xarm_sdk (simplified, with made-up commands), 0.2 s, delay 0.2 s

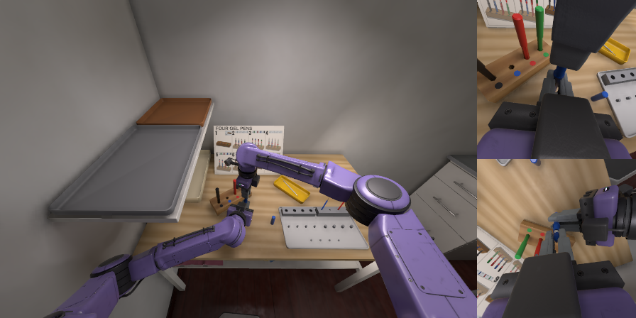R 544 3 951, 0 0 -100, -93 36 0, 11. L 545 3 872, 84 -21 -50, -24 -97 0, 11. Base. Camera 135 6 1491, 76 5 -65, 7 -100 0
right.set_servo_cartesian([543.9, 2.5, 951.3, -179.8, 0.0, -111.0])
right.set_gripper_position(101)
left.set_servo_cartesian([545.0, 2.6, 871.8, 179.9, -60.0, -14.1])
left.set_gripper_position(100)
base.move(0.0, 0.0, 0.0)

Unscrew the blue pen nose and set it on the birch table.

right.set_servo_cartesian([554.9, -15.2, 985.6, -180.2, -0.1, -118.9])
right.set_gripper_position(0)
left.set_servo_cartesian([544.8, 2.6, 872.2, 179.9, -60.0, -14.1])
left.set_gripper_position(3)
